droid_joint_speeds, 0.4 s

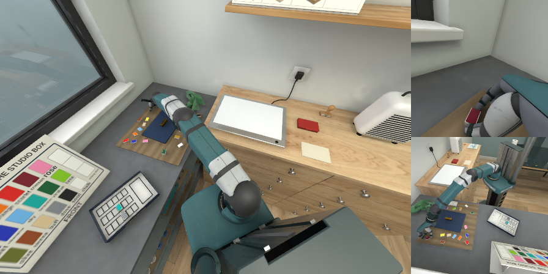R joints -14 74 40 20 43, 861 232 23, 16 47 -87, 94 -33 0, 16, tips 15 24 125, 15 67 126, 6 44 72. Torso joints 568. Base. Camera 7 146 710, 54 -22 -81, -37 -93 0

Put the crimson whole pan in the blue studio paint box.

[0.00, -0.07, 0.03, 0.03, 0.00, 1.00, 0.002, 0.015, -0.005, 0.003, -0.015, -0.003, 0.000, 0.000, -0.009, 0.000, 0.000, 0.000, 0.000]
